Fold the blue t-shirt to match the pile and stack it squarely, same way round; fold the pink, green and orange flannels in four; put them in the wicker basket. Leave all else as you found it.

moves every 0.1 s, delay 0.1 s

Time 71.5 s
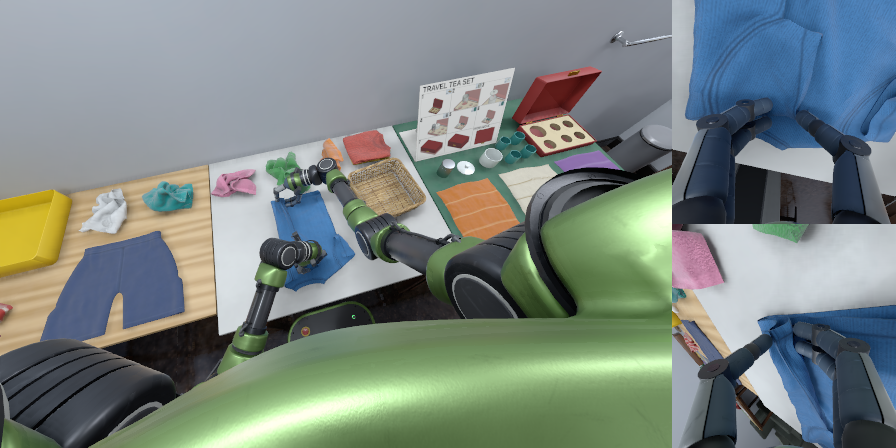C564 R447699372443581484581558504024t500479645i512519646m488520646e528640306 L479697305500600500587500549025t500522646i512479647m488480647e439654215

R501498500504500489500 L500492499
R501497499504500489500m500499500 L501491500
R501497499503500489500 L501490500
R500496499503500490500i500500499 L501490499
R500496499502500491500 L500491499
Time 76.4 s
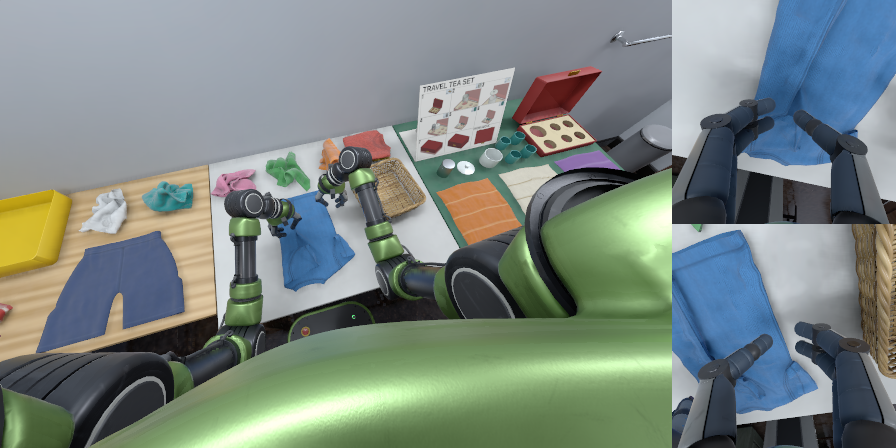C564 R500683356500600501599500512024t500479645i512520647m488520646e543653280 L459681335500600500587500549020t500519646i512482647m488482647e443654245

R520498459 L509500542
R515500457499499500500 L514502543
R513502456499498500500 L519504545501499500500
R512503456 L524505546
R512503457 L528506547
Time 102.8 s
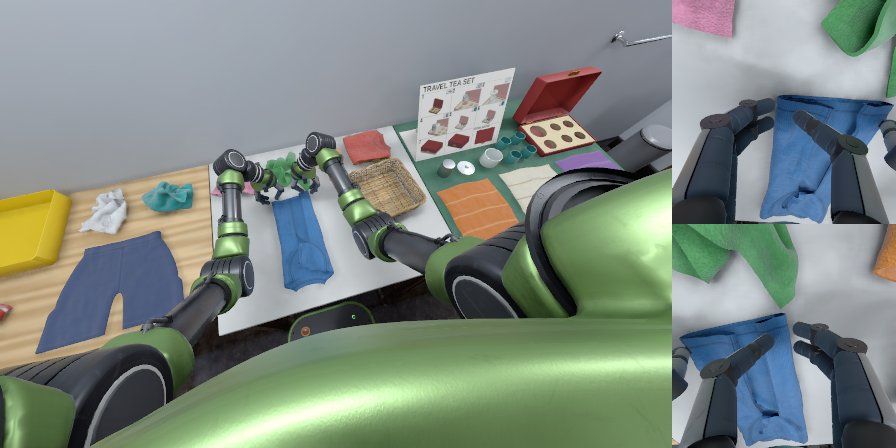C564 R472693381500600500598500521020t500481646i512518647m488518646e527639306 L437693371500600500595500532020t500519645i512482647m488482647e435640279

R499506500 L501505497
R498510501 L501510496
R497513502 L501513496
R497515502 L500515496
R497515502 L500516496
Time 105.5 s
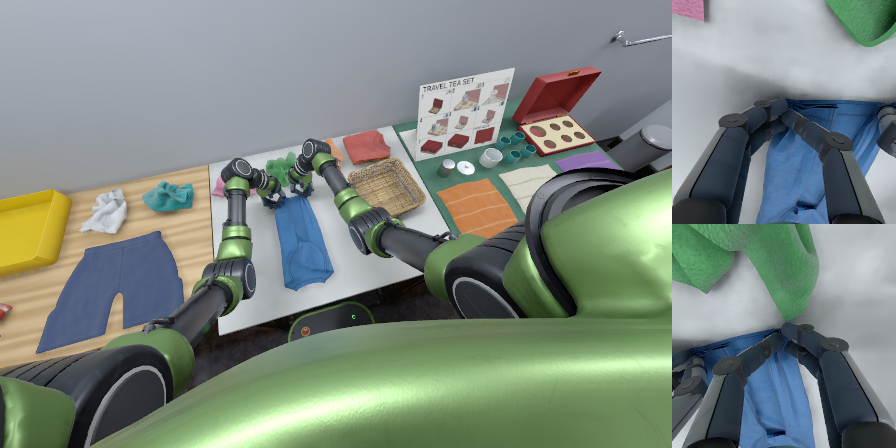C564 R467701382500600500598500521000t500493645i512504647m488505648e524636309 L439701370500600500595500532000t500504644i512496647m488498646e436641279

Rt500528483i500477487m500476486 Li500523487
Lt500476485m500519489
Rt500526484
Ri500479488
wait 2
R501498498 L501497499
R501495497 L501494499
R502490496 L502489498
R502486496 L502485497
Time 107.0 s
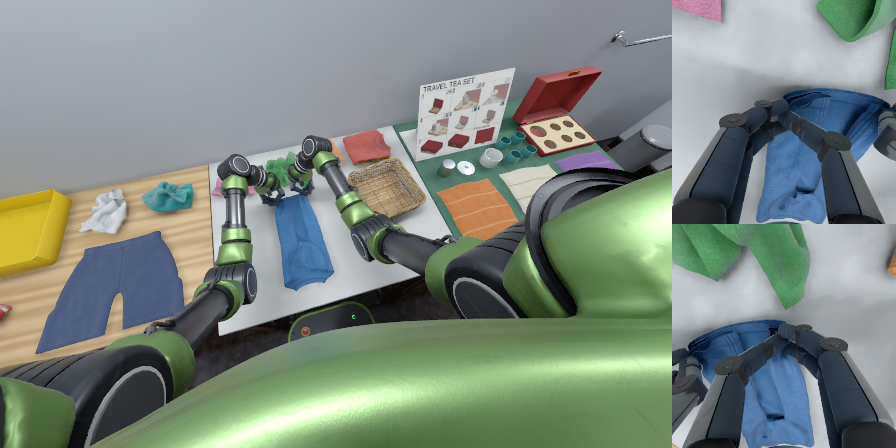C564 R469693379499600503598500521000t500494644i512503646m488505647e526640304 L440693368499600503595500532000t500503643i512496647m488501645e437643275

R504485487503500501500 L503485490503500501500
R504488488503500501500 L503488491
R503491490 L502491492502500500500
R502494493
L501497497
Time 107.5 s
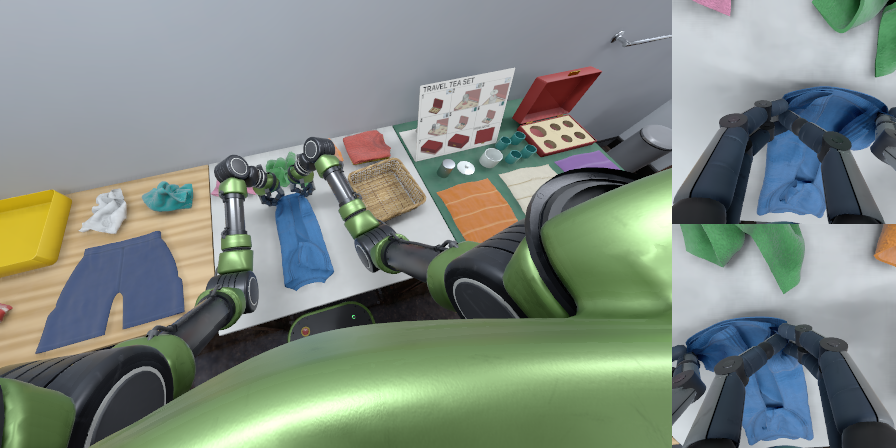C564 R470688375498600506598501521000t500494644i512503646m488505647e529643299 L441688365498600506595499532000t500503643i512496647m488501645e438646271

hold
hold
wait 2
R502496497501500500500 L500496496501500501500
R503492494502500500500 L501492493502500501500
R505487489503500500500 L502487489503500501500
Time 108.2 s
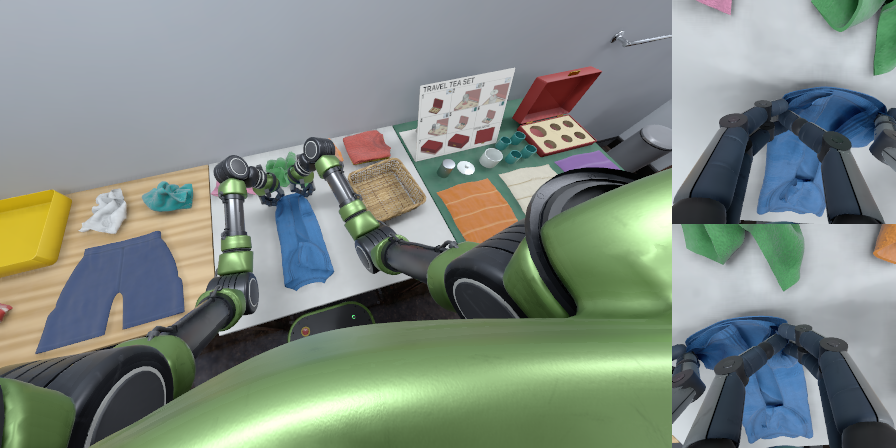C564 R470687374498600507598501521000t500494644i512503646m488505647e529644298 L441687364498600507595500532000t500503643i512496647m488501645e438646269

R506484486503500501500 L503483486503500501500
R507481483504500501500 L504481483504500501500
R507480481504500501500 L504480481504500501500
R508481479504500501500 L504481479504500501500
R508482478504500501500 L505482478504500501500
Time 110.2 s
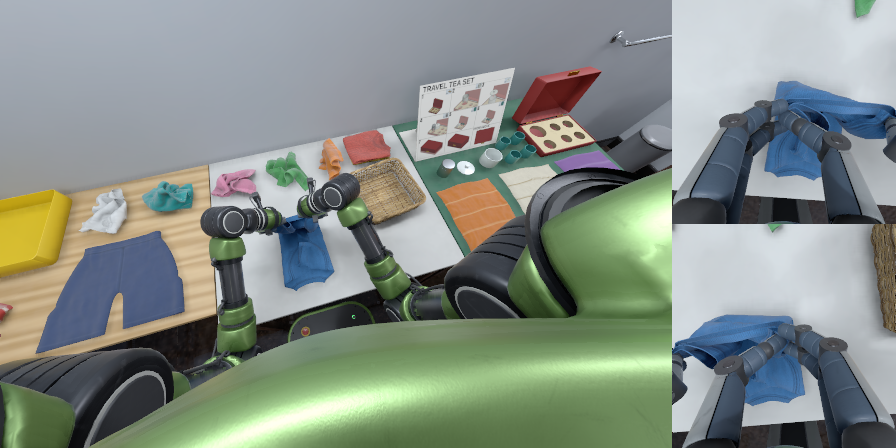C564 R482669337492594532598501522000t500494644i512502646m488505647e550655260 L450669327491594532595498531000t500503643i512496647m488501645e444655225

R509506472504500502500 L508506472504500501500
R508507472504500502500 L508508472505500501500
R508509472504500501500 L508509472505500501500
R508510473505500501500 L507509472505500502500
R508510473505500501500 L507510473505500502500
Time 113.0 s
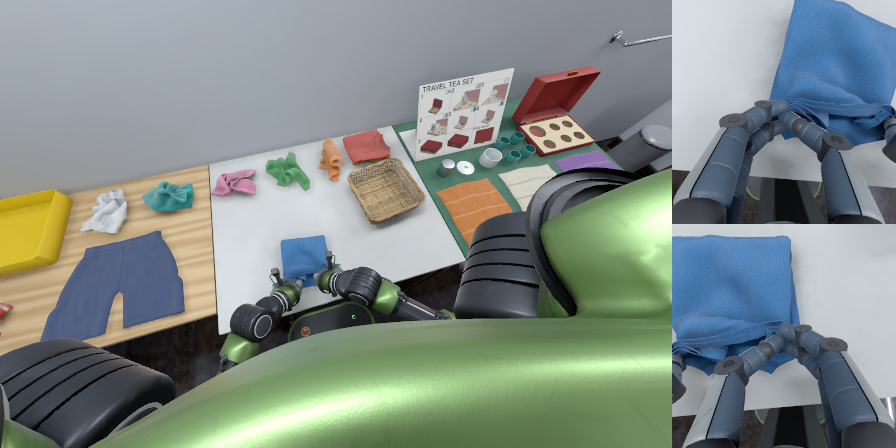C564 R493694299486587548597503522000t500494644i512502646m488505647e594641237 L460694289487586548595497531000t500502643i512496647m488501645e426635175

hold
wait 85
R500501499 L500501499
R500502499 L500503498
R500504498 L500504497
R501504498 L500504496
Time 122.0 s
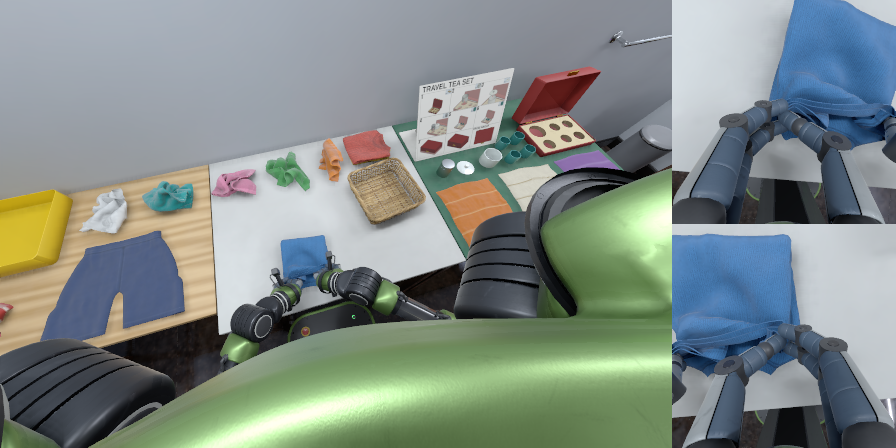C564 R493694299486587548597503522000t500494644i512502646m488505647e594641238 L460694289487586548595497531000t500502643i512496647m488501645e425634175

R501504498 L500504496
R501503498 L500504497
hold
R500501499 L500501499
hold
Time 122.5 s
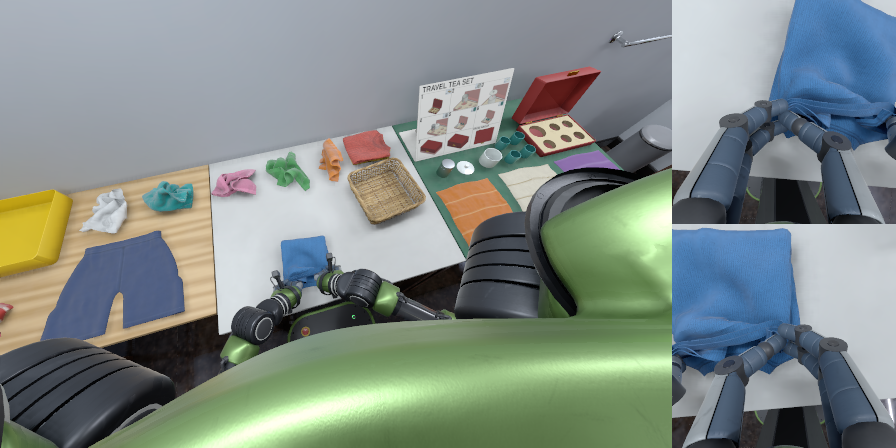C564 R493696299486587548597503522000t500494644i512502646m488505647e595641238 L460696287487586548595497531000t500502643i512496647m488501645e424634174

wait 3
R501500500t500522486i500483490m500480488 Lt500480488i500519489m500515491
Rt500508494i500496496m500493494 L499500499t500495496i500506495m500501497
R502500500t500491500i500512500m500509498 Lt500512501i500490499m500485501
Rt500485502i500516501m500514500 L498500498t500518502i500485500m500481501
R502500499t500483503i500518502m500515501 Lt500520503i500483501
Rt500490502i500510501m500509501 L499500498t500511502i500490501
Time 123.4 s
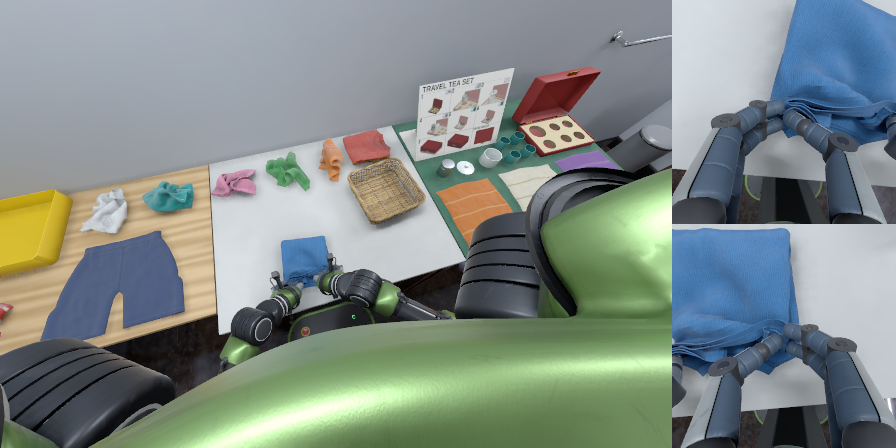C564 R494696298486587548597503522013t500484645i512514646m488514646e595640238 L460696287487586548595497531012t500515645i512486646m488486646e425633174

R502500499t500497500i500504500 Lt500503500i500497500
L499500499
R502500499 L499500499t500499500
R502499499 L499499498499500500500
R502493498498499499500 L499493497498499499500
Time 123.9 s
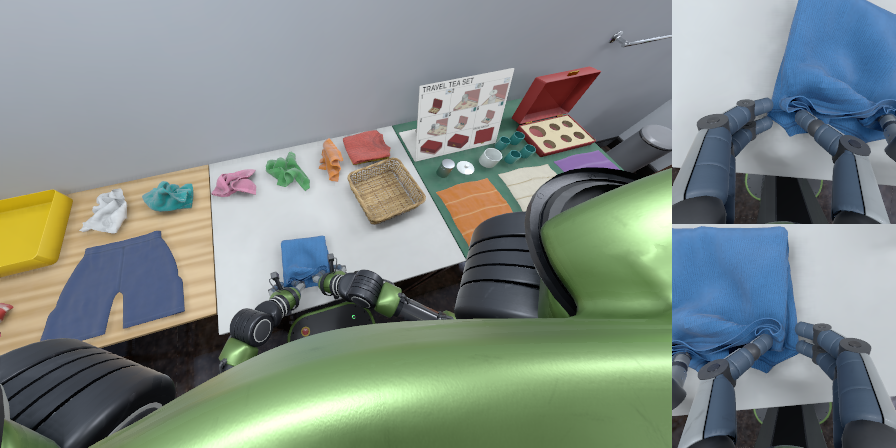C564 R494696298486587548597503522024t500479645i512520647m488520647e596640237 L460696286487587548595497531024t500521645i512480646m488480646e425633173

R502487497495499498500 L499487495496497497500
R503481497492498497500 L499480496493494495500
R502477499490498496500 L499476498491491494500
R500476505489496495500 L498474505489489493500
R498476512488495494500 L497474512488488492500
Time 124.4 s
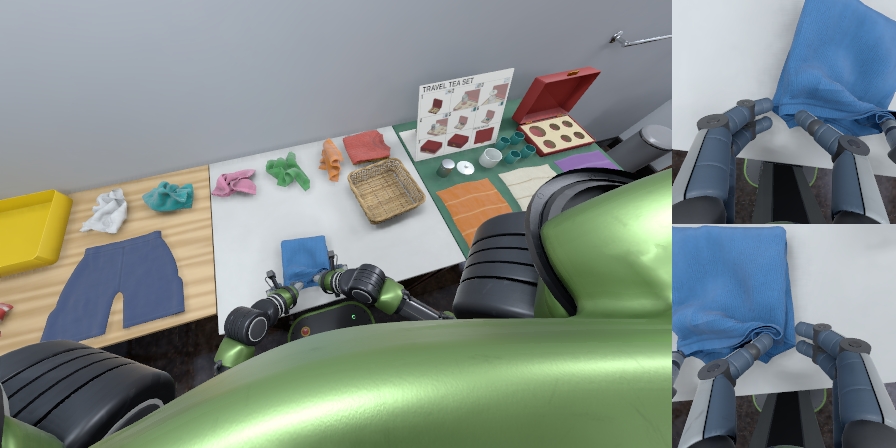C564 R495689297489591540597502524024t500479645i512520647m488520647e591642234 L459689285488591540592495538024t500521645i512480646m488480646e429634173

R496479520487494494500 L494476521488487492500
R495481526487494494500 L492479527488487492500
R493486529487494494500 L491484530488487493500
R493490530487493494500 L491489532488486493500
R492494530488492495500 L491494532489485494500
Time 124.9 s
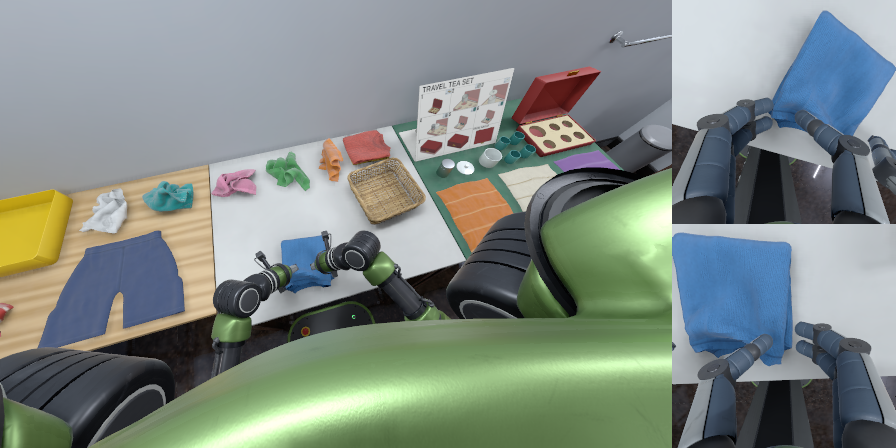C564 R493682305494597522595499532024t500479645i512520647m488520647e568651240 L457680294493597522583493556024t500521645i512480646m488480646e441646190

R492498529490492496500 L492497534491485495500
R492500529491492496500 L493499535492485496500
R491502530492492496500 L494500537492485496500
R491503530492492497500 L494501538492485497500
R490504529493492497500 L494502537493486497500
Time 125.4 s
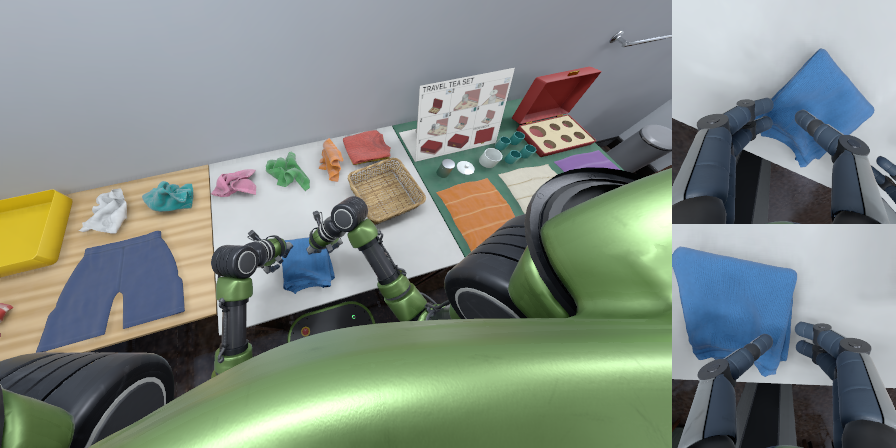C564 R490681317498600507590499543024t500479645i512520647m488520647e552655256 L454680308497600507568496573024t500521645i512480646m488480646e443653211

R492505525494493498500 L495502532495488498500
R493504519496495498500 L497501524496491498500
R496502511 L498500514
hold
L500500501500499500500
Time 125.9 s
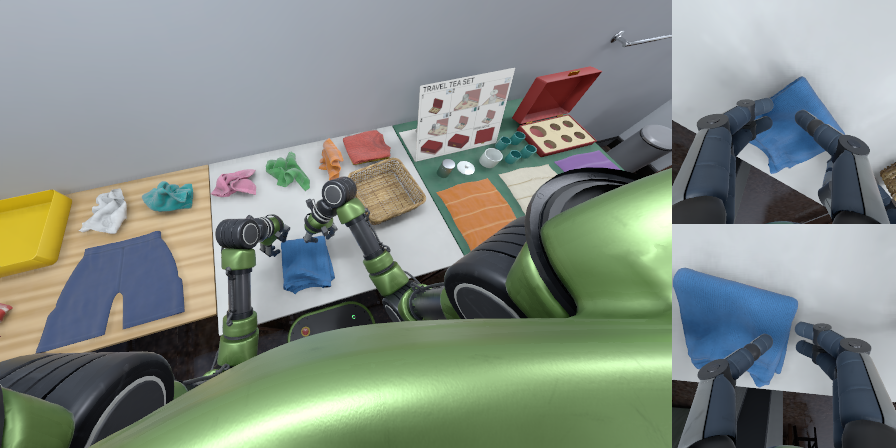C564 R487683326500600500586500551024t500479645i512520647m488520647e546655265 L452681318500600500557500582024t500521645i512480646m488480646e444655223

R500500499500500500500
hold
hold
hold
R499499499 L499499499 B500499500
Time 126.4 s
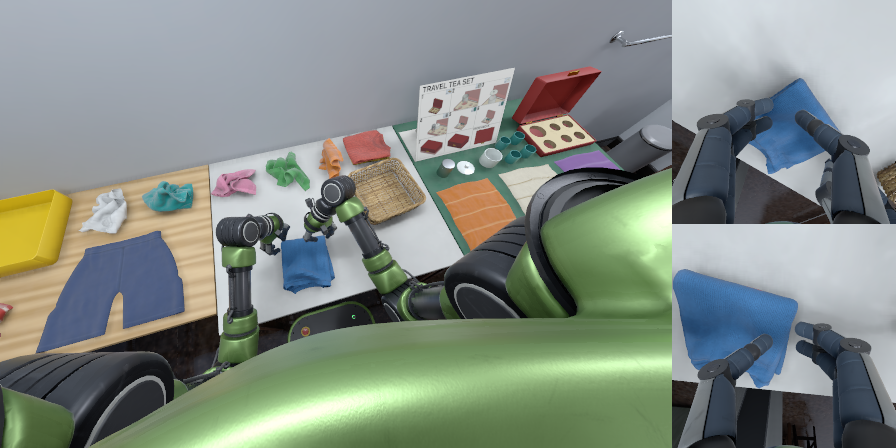C564 R487683326500600500586500551024t500479645i512520647m488520647e546655266 L452681319500600500557500582024t500521645i512480646m488480646e443655224

R497499498 L497499498 B500497500
R496499498 L496499498 B500495500
R494500497 L494500497 B500494500
R493500497 L493500497 B500492500
R490500496 L490500496 B500491500
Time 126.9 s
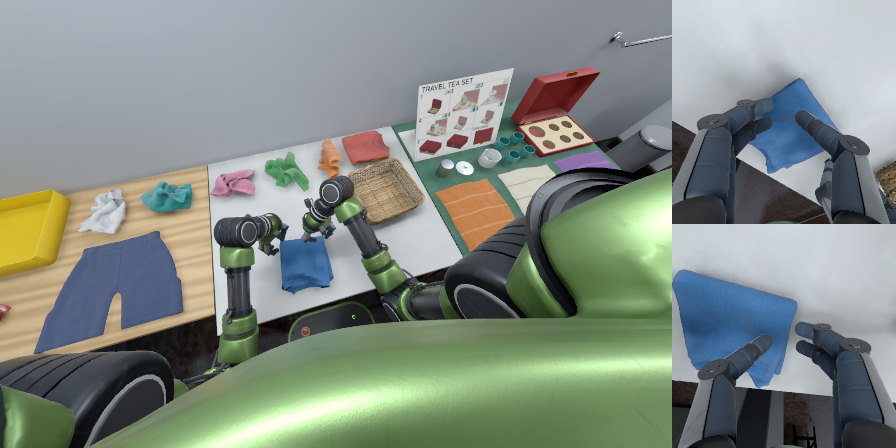C564 R485683326500600500586500551024t500479645i512520647m488520647e546655267 L451681319500600500557500582024t500521645i512480646m488480646e444655223

R489499496 L489499496 B500489500
R488499496 L488499495 B500489501
R486499495 L486499495 B500487501
R485500495 L485500495 B500486500
R484500494 L483500495 B500485500
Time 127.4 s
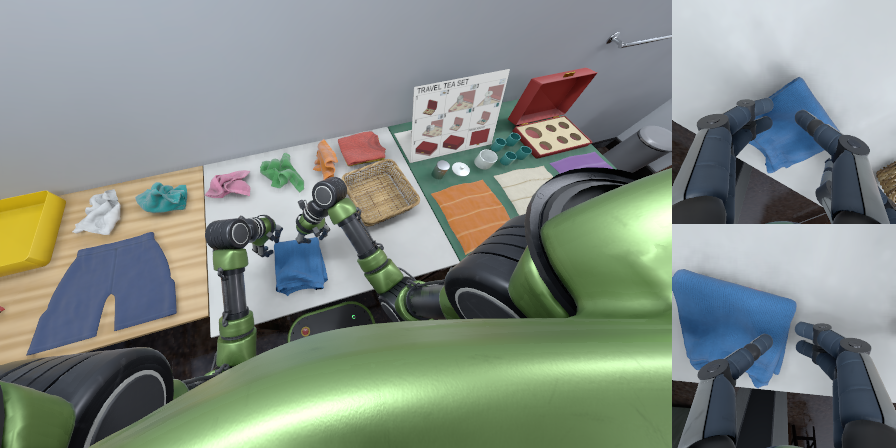C564 R480683324500600500586500551024t500479645i512520647m488520647e545655268 L446681317500600500557500582024t500521645i512480646m488480646e445655222

R483500494 L483500495 B500485500
R482499494 L482499494 B500484501
R481499494 L481499494 B500484501
R481499494 L481499494 B500483501
R480500493 L480499494 B500483500
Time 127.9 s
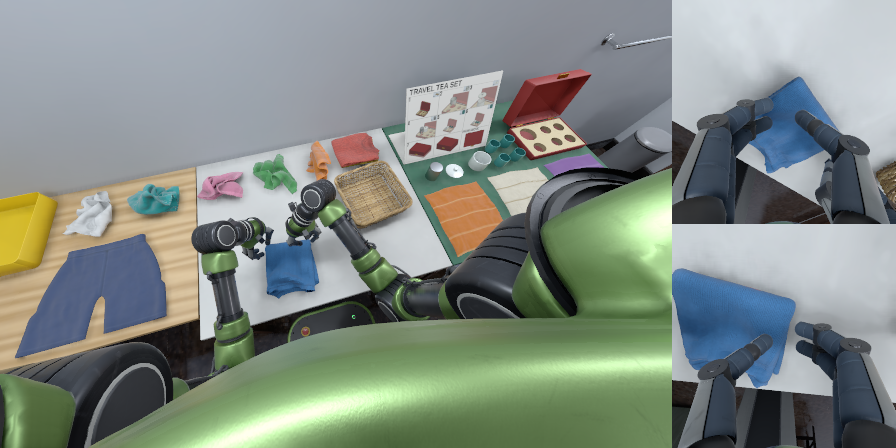C564 R473683322500600500586500551024t500479645i512520647m488520647e542654270 L438681315500600500557500582024t500521645i512480646m488480646e446655222

R480499493 L480499493500501500500 B500483500
R480499494 L481499494 B500483500
R481499494 L481500494 B500483500
R481500494 L481500494 B500483501
R482499494 L481500494 B500484501
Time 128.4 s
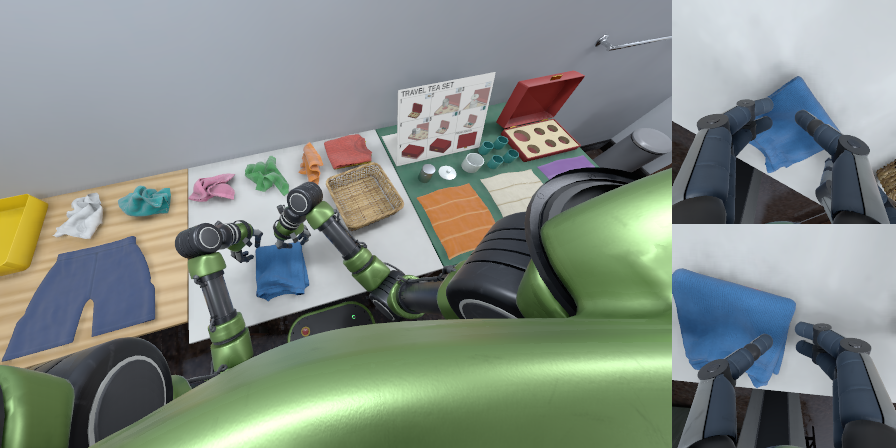C564 R464683320501600500586500551024t500479645i512520647m488520647e538654272 L429681313500600500557500582024t500521645i512480646m488480646e447655222

R482499494 L482499494 B500484500
R483500494 L483499495 B500485500
R484499494 L484499495 B500486500
R485499495 L485500495 B500488501
R487499495 L487500495 B500489500
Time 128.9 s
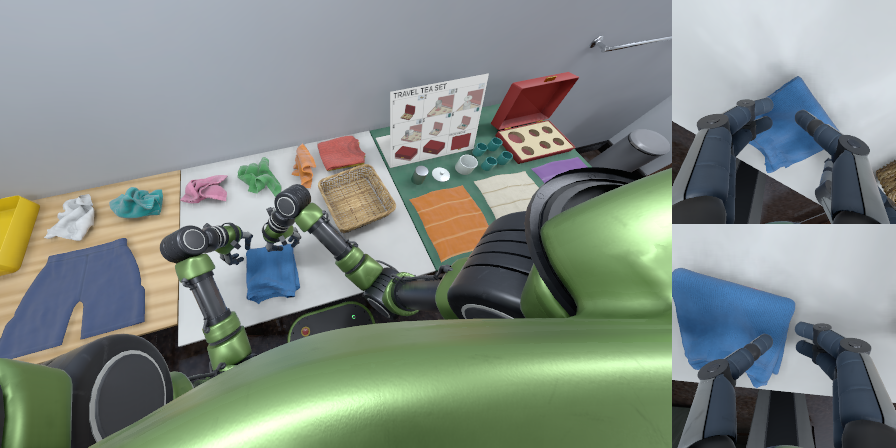C564 R456683318500600500586500551024t500479645i512520647m488520647e534653273 L422681311500600500557500582024t500521645i512480646m488480646e447655224

R488500496 L488500495 B500490500
R490500496 L490499496 B500491500
R491500497 L491499497 B500492501
R493499497 L493499498 B500494500
R495499498 L494499498 B500496500
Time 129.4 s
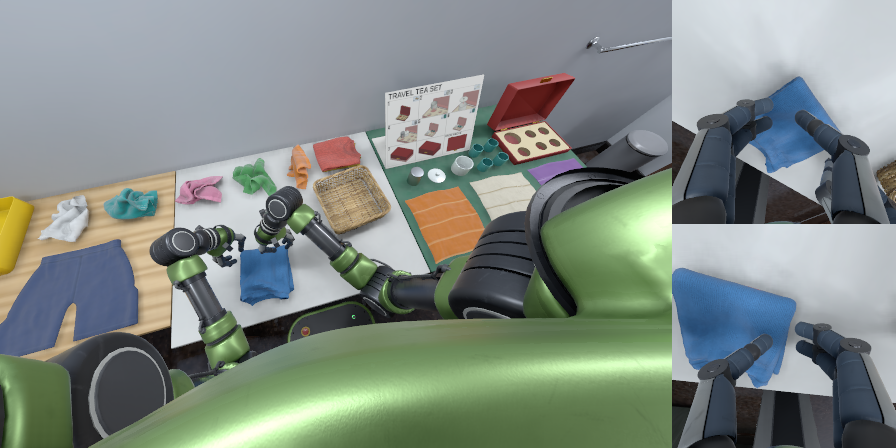C564 R452683316500600500586500551024t500479645i512520647m488520647e532652274 L417681310500600500557500582024t500521645i512480646m488480646e447655225

R497499498500501500500 B500497500
L498500498
hold
hold
R500500499
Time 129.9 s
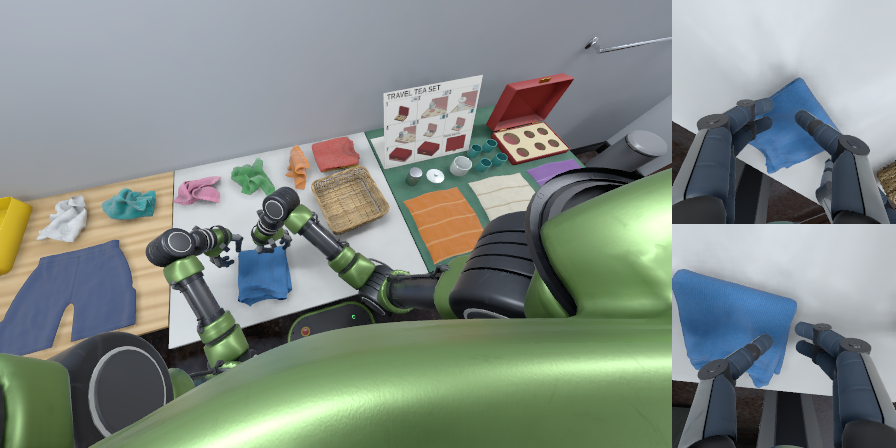C564 R451683316500600500587500550024t500479645i512520647m488520647e531652274 L416681309500600500557500582024t500521645i512480646m488480646e447655225

hold
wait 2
R501501500500497500500t500497500i500503500m500503500 L501501500500497500500t500503500i500497500m500497500
R501502500500494500500 L502503501500494500500
R500504501500489500500i500502500m500502500 L502505503500490500500
R500505502500486500500 L503507504500487500500
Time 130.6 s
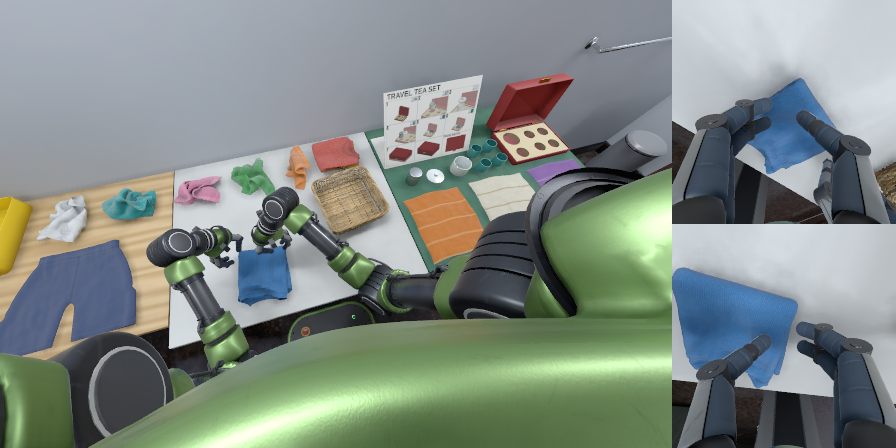C564 R450684316501600500585500553029t500476645i512523647m488523647e530652275 L416682309500600500554500584028t500523645i512478647m488478646e447655224

R499506503500483501500 L503508505500484500500
R499507503500482501500 L503509505500483500500
R499507503500481500500 L503510505500482501500
R499507503500480500500 L503510505501481501500
R499507503500480500500 L504510505501481501500
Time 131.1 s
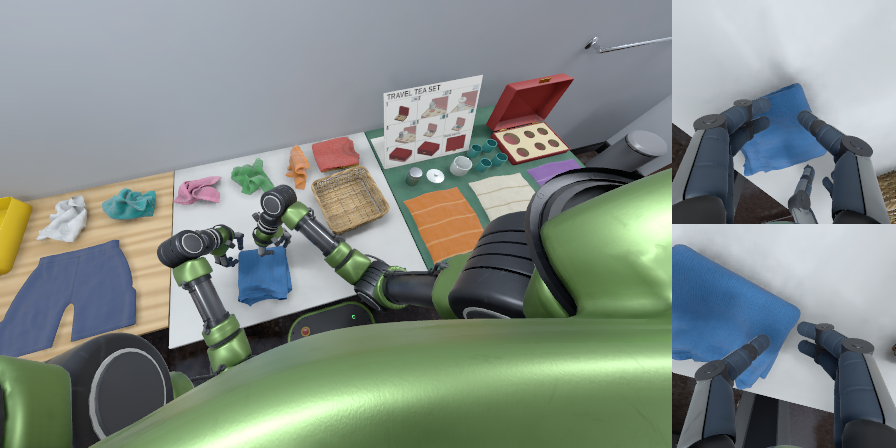C564 R450687318500600500569500573030t500476645i512523647m488523647e527650278 L417685312500600499533500594030t500524645i512477647m488477646e448655221

R500508503500480500500 L504510506501481500500
R500507502500481500500 L503510505500483500500
R500506502500482500500 L503509505500484500500
R500505502500485500500 L502507504500486500500
R500504502500489500500 L502505503500489500500
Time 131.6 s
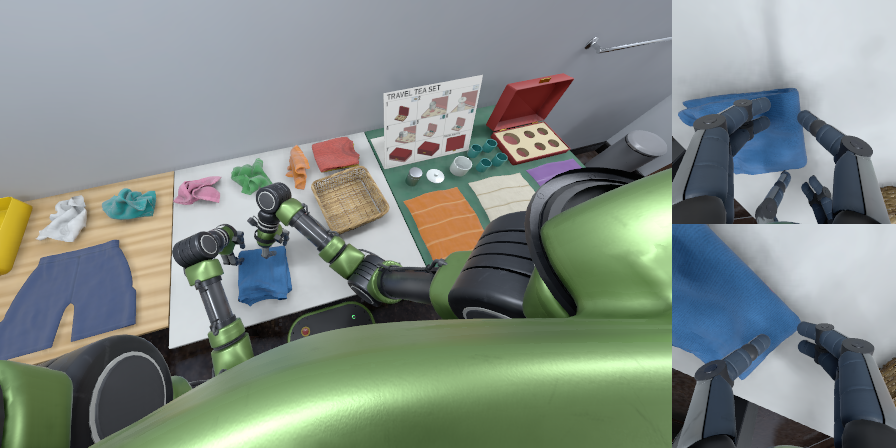C564 R449690319500600500546500589030t500476645i512523647m488523647e523649281 L418690314500600500508500600030t500524645i512477647m488477646e448654219

R500502501500493500500
R501501499500497500500 L502501500500497501500
hold
hold
hold
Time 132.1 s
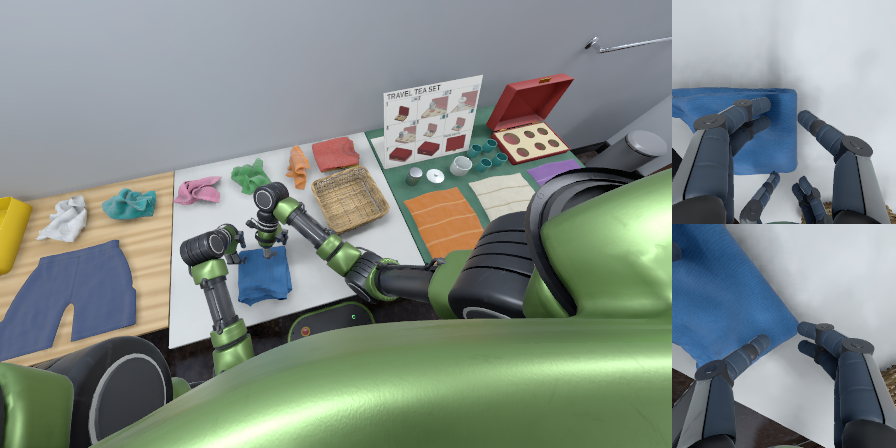C564 R449691319500600500539500592030t500476645i512523647m488523647e522648282 L418691315500600500500500600030t500524645i512477647m488477646e448654219

hold
hold
hold
L501498499
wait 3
R503501501 L502502500
R504503503500501500500 L502504502499500500500
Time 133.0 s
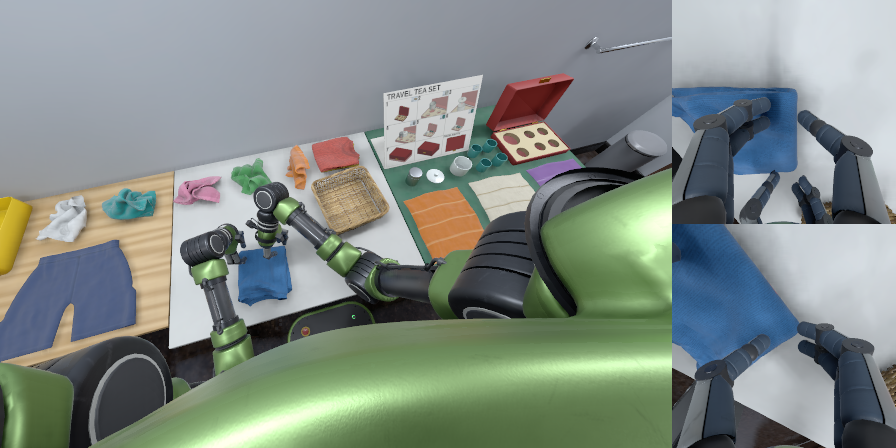C564 R449691319500600500539500592030t500476645i512523647m488523647e522648282 L418691315500600500500500600030t500524645i512477647m488477646e448654219

R506507505500502500500 L504507503498500500500
R506510506 L504509504497500500500
R506513505499502501500 L504512503496500500500
R504514504499502501500 L502514502496500500500
R503515502498502501500 L502515501496500500500
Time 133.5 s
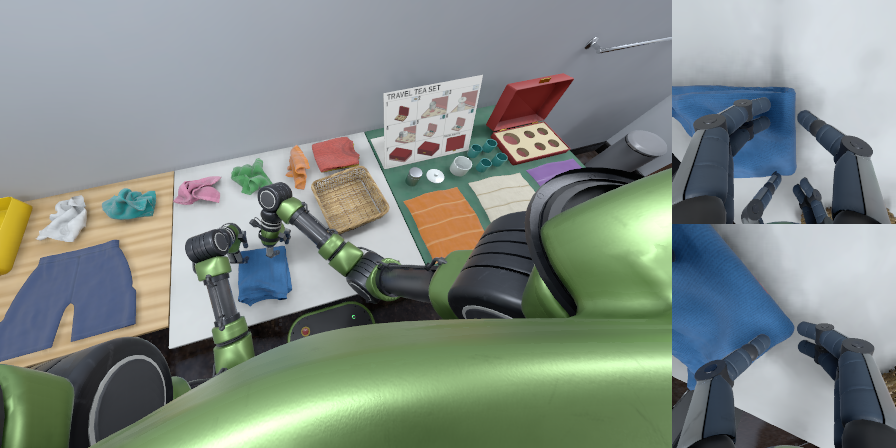C564 R451695321500600499541501591030t500476645i512523647m488523647e524649282 L419694316500600496500504600030t500524645i512477647m488477646e447655221

R501514500497501501500 L501515500497500500500
R501513499497500502500 L501513500497500500500
R501510500 L501510500
R501506500499500501500 L501506500
R501503500
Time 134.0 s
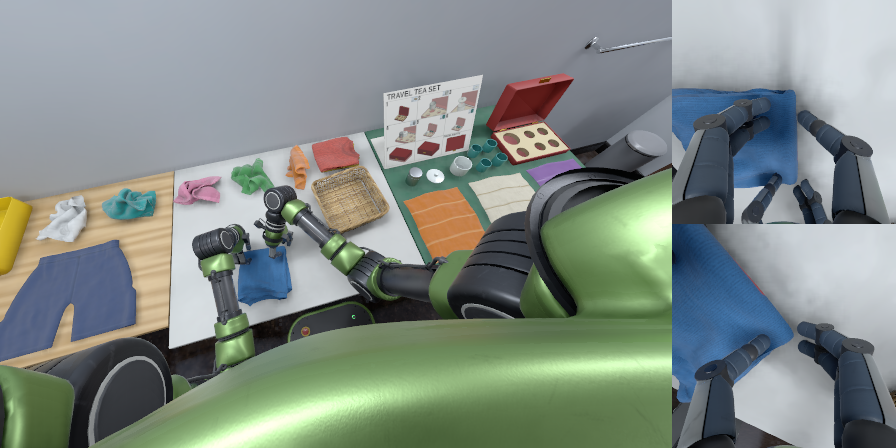C564 R451700322498600496542505591030t500476645i512523647m488523647e524649283 L419700317500600491500509600029t500524645i512477646m488477646e446655222

hold
hold
hold
R500501498t500504500i500495500m500495500 L500501498t500495500i500504500m500504500
R500501497 L501501497501500500500
R500501496501500499500t500504500i500495500m500495500 L501501496t500495500i500504500m500504500
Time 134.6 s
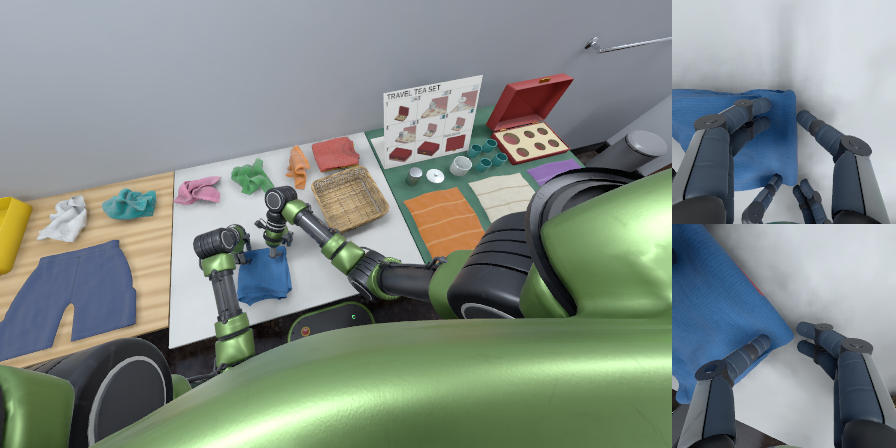C564 R451701322498600495542505591024t500478645i512520647m488520647e524648283 L419701316500600491500509600024t500521646i512479646m488479646e446655222

R500501496502500499500t500504500i500495500m500495500 L501501495502500500500t500495500i500504500m500504500
R500501496t500504501i500495500m500495500 L500501496502500500500t500495500i500504500m500504500
R500501496502500499500t500504501i500495500m500495500 L500501496502500500500t500495500i500504501m500504501
R500502496502500499500t500504500i500495500m500495500 L501501496502500500500t500494500i500504501m500504501
R500502496502500499500t500505500i500495500m500495500 L501502495502500500500t500494500i500505500m500505500
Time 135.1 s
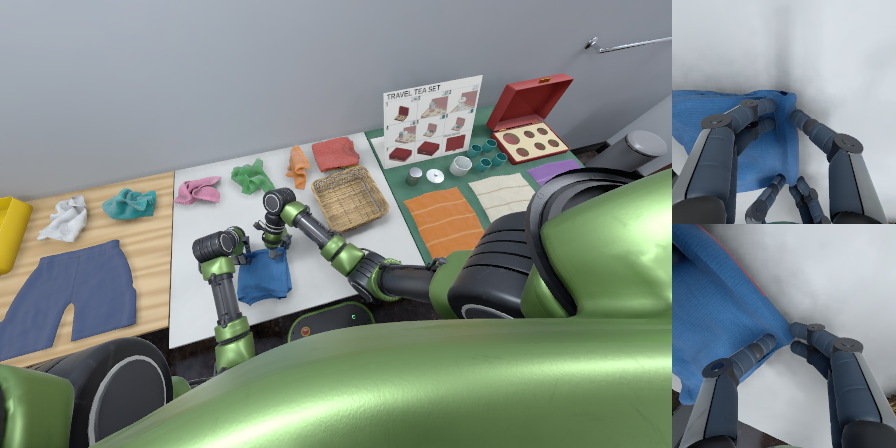C564 R450700321498600497542503591013t500483646i512513647m488513647e524649282 L419700315500600494500506600014t500514646i512484647m488484647e447655220

R500502496502500499500t500505500i500494500m500495500 L501502495t500494500i500506500m500506500
R500502496502500499500t500505500i500494500m500494500 L501502495502500500500t500493500i500506500m500506500
R500502497502500499500t500502500i500494499m500494499 L501502495t500497499i500506500m500505500
R500503497t500499500i500493499m500494499 L501503495i500506499m500506499
Ri500493499m500494500 L501503496501500500500t500498498i500507499m500507499
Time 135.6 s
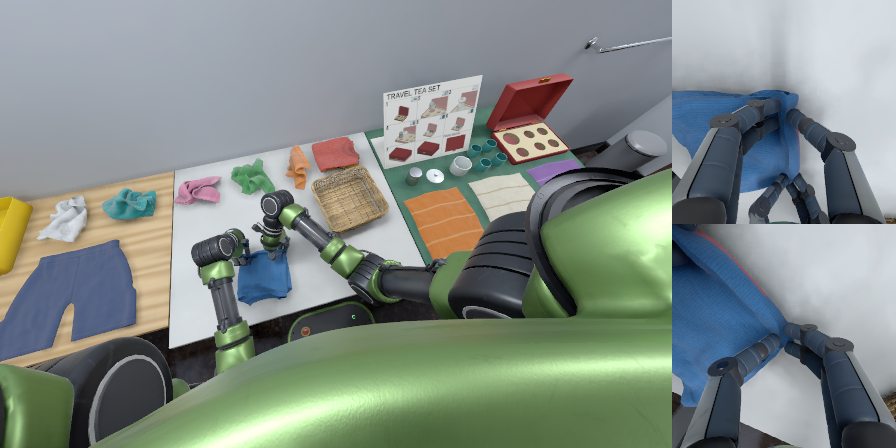C564 R450700319499600499542501591002t500487645i512507647m488506647e524649281 L419700314500600496500504600006t500513647i512489647m488489647e448654218

R500503498501500499500
Rt500504499i500495498m500496498 Li500506500m500506500
R501502498t500515493i500487493m500489493 Li500506500m500506500
Rt500524487i500480488m500482489 L500503498t500496499i500501500m500506500
R501502499t500525486i500478487m500482489 Lt500486494i500509495m500508496
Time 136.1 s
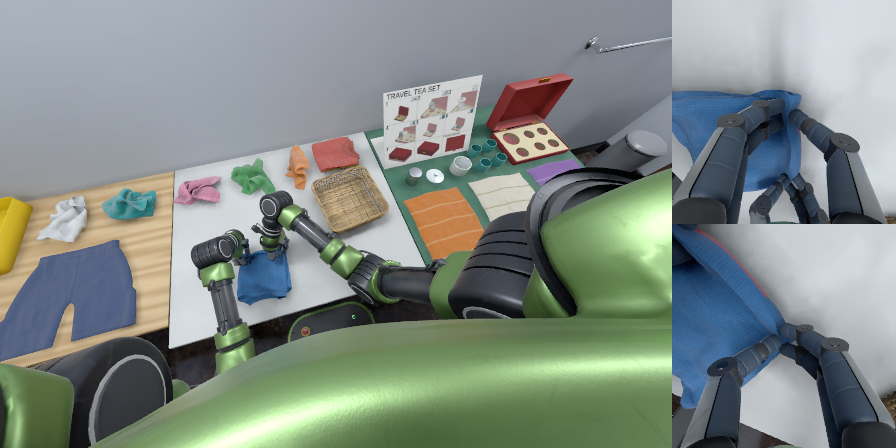C564 R450701319500600500542500591000t500491643i512504647m488498644e524649281 L419700314500600497500503600004t500514647i512493648m488494648e448654217

Rm500485491 Lt500475488i500518491m500516491
Lt500468481i500523487m500522487
Lt500469482m500521488
hold
Lt500471483
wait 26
R501496498501500500500 L501498497501500500500
R501492497502500500500 L501493496503500500500
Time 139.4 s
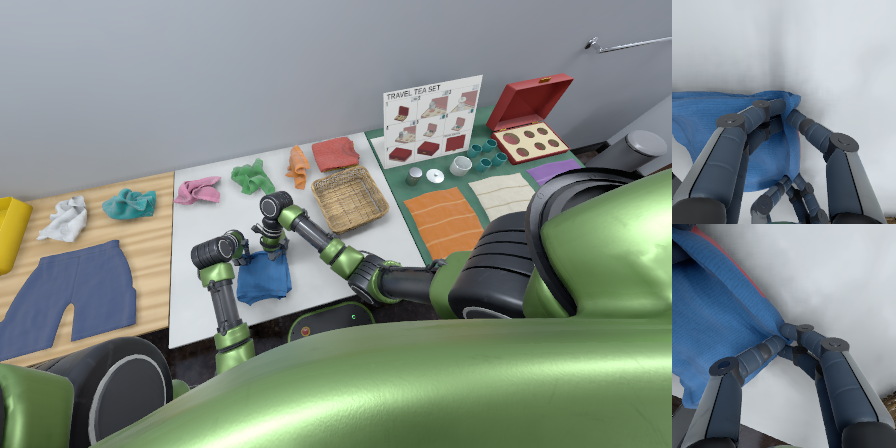C564 R450701319500600500542500591000t500493642i512504647m488497643e524649281 L419700313500600497500503600000t500511645i512494647m488495647e448654217

R502485496504500501500 L501486495506500501500
R502479495505500501500 L501480495508500501500
R502475493506501502500 L501475495508501502500t500473484
R502472492507501502500 L501472495508502501500
R503472492507503502500 L501471495508503501500
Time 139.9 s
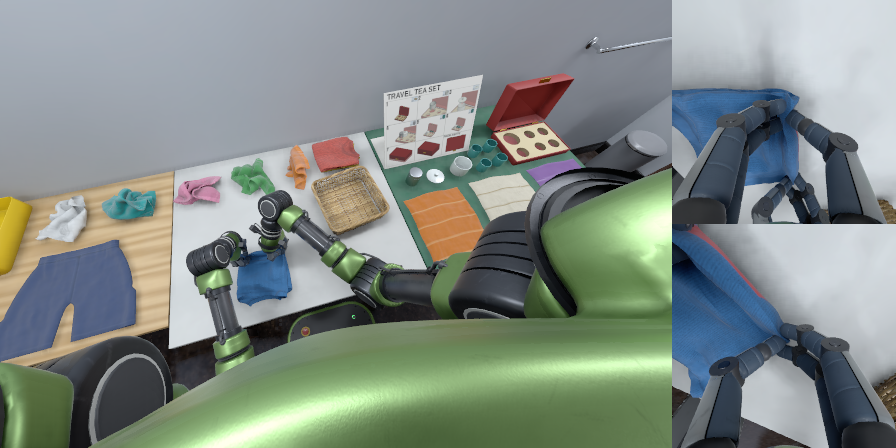C564 R450694317498600506543495590000t500493642i512504647m488497643e527650277 L420693312499600506500494600000t500510645i512495646m488495646e451653211

R503471491507503503500 L501471495508503501500
R502471490507504503500 L501471495508504501500
R502471490507504504500 L501471495507504501500i500522488
R501472491507504504500 L500471496507504501500
R500472493506504504500 L500472497507504501500
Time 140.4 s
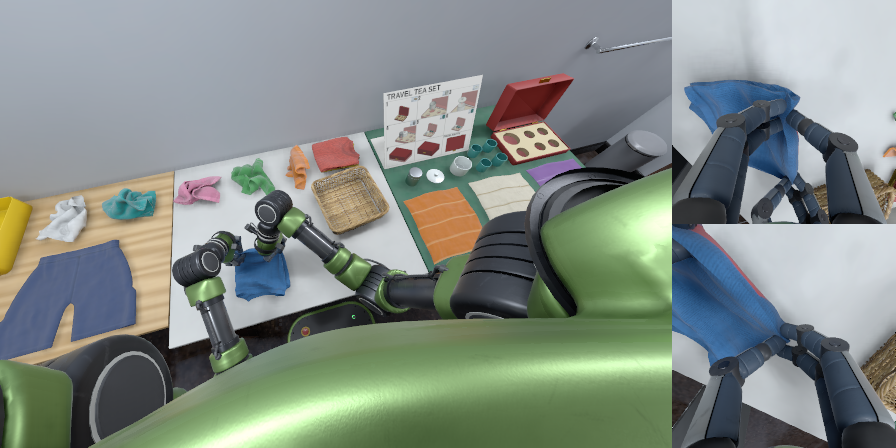C564 R451682314495598517547488587000t500493642i512504647m488497643e530652273 L420681310498599517506483598000t500510645i512495646m488495646e454652207

R500472495506506504500 L500472499507506501500
R499472497506507504500 L499472501507508501500
R498472498507509504500 L498472504507509500500
R498472499507509504500 L497472507507510500500
R497472499507509505500 L497473509506510500500
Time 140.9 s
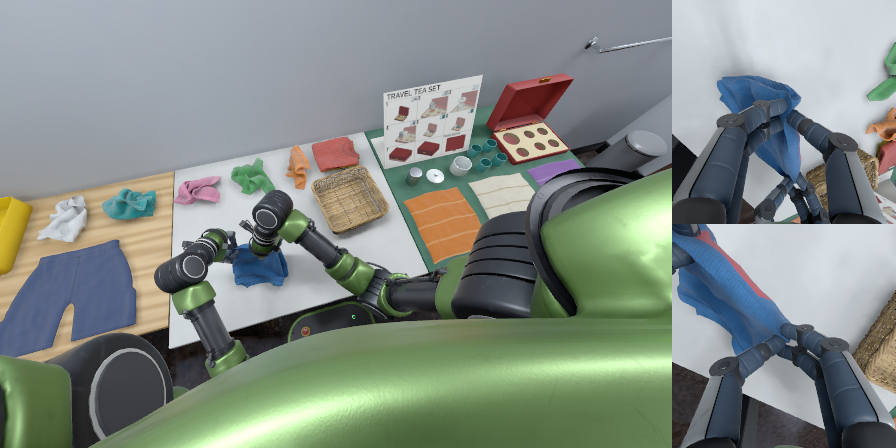C564 R450670313491596527556483581000t500493642i512504647m488497643e530652272 L419670311500596527515474595000t500510645i512495646m488495646e455652210

R497473499507509505500 L496473512506510500500
R496474500507510505500 L496473513506510500500
R496475500507510505500 L496474514507510499500
R496475500506510504500 L496475514506510499500
R496476501506510504500 L496476514506510499500
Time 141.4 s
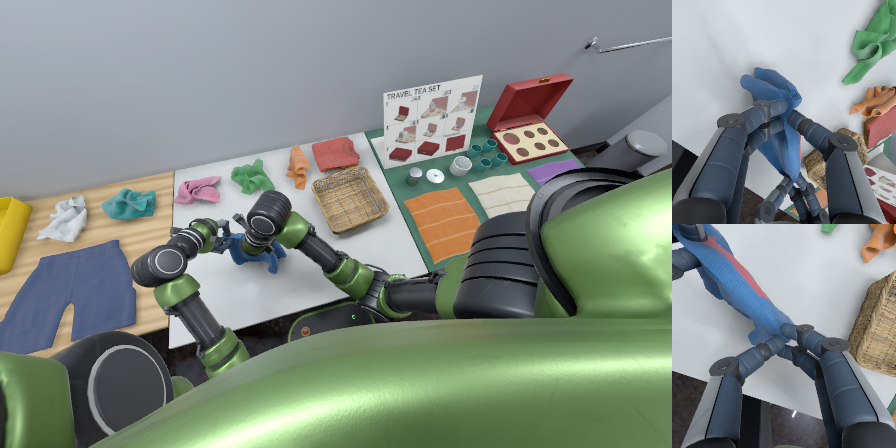C564 R448659313489592537568479570000t500493642i512504647m488497643e529652271 L417659317505593535529465589000t500510645i512495646m488495646e451654219

R494477503506510504500 L495477516505510499500
R494478505506510504500 L495478517505510499500
R493479507506509503500 L495478519504510499500
R493479508505509503500 L495479519504510499500
R492481510505509503500 L495481519504510499500
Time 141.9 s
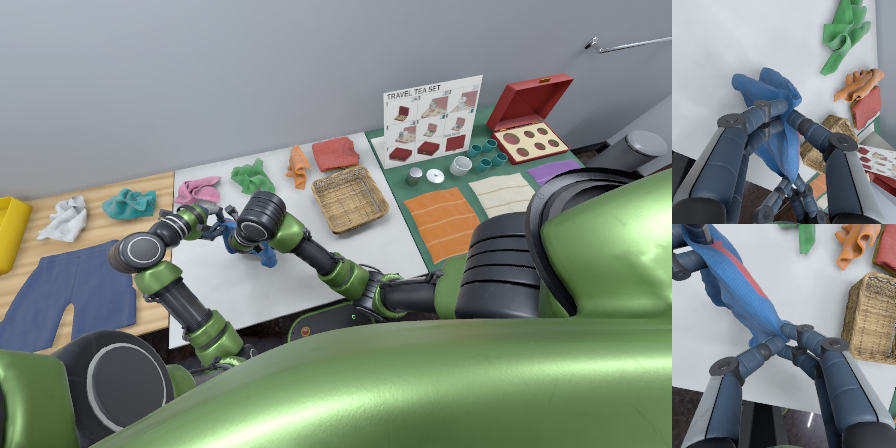C564 R445650316491588546578478558000t500493642i512504647m488497643e524651272 L415649324511591540541459581000t500510645i512496646m488496646e443655232

R492482510505509503500 L495483519504509499500
R494486508505507502500 L496486516504508499500
R495489506504506502500 L497489513503506499500
L499493507
R500497501
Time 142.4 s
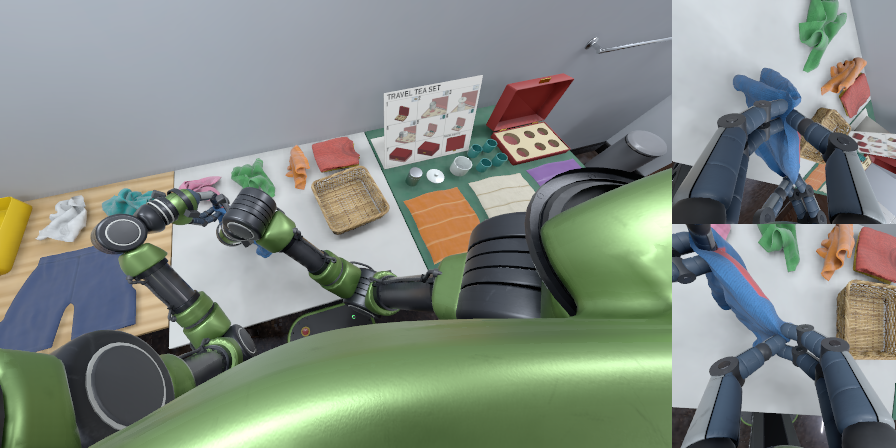C564 R442643320493585553585477547000t500493642i512504647m488497643e520649273 L413643331518588543549454574000t500510645i512496646m488496646e436654240

hold
hold
hold
L501499500
hold
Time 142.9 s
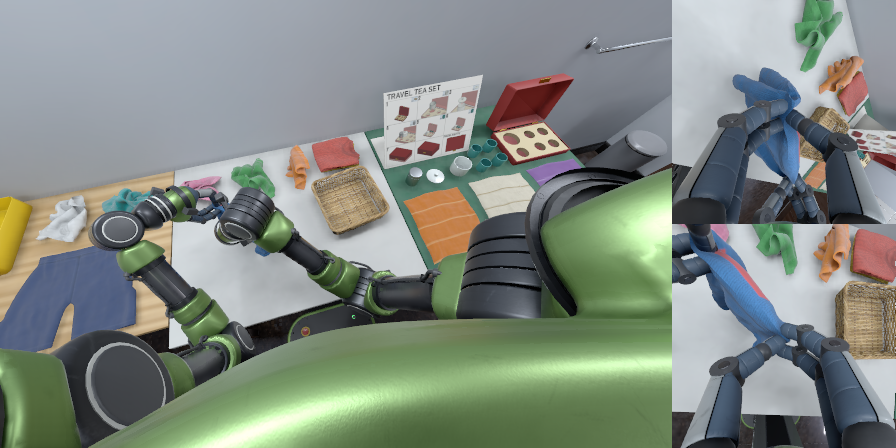C564 R442643320494584553585477547000t500493642i512504647m488497643e520649273 L413643332518588543550454573000t500510645i512496646m488496646e436654240

hold
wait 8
R499497502501502501500 L500497503501502501500
R497495505502504501500 L499495509503503502500
R493492509504506501500 L497492516505506503500
R491490513505507502500 L496490521506507503500
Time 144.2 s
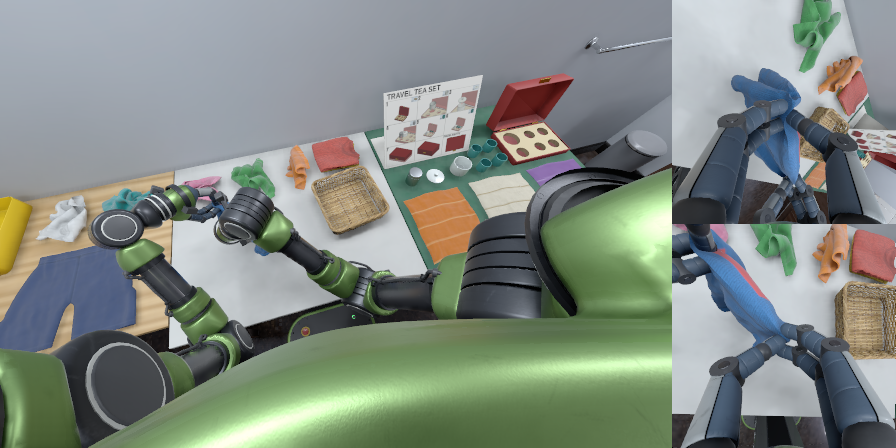C564 R441642321495584554587477544000t500493642i512504647m488497643e518649273 L413642334518588544552453572000t500510645i512496646m488496646e434654243

R489489516507509502500 L494489526508509504500
R488489517508510502500 L494488528509509504500
R486488518508511503500 L494488530509510504500
R486489519508511503500 L493488530509509504500
R486489520508511503500 L493489531509510504500
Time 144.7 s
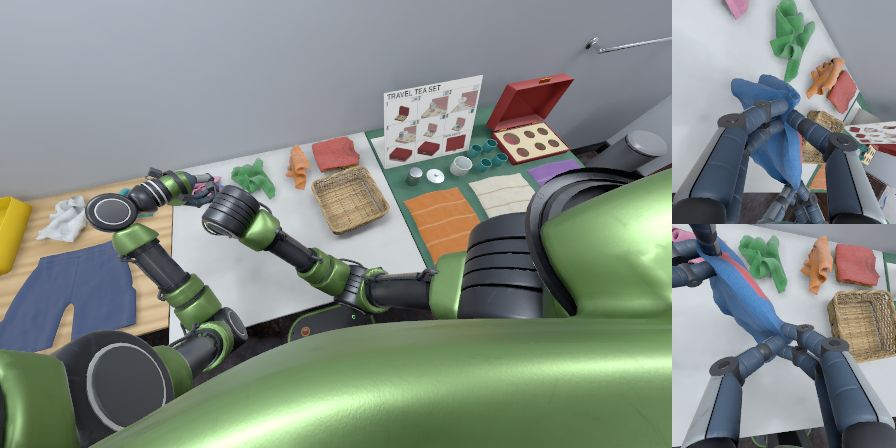C564 R436638328500578563592476529000t500493642i512504647m488497643e512646274 L410638345520583552563449559000t500510645i512496646m488496646e428651251

R486491520509511502500 L493490531510510504500
R485491520510511502500 L493491531511510503500
R485492520510511501500 L493492530511510502500
R484492521511511501500 L494493531512510502500
R484493522511511501500 L494493531512510502500
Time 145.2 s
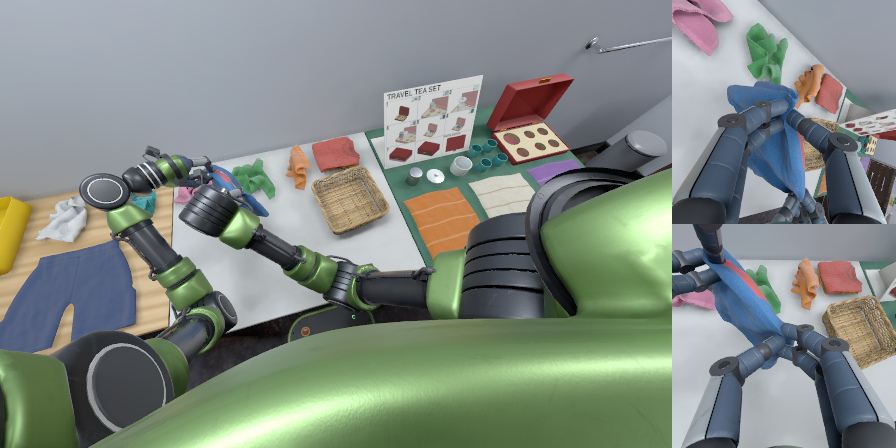C564 R430634337510569571596476511000t500493642i512504647m488497643e506642276 L407634359525576560572444541000t500509645i512496646m488496646e422648260

R484494521510511501500 L494494530511509502500
R486495520509510501500 L494494528510508501500
R488496516508508501500 L496496523508507501500
R491497512507506501500 L497497518507506501500
R495498507 L499498510
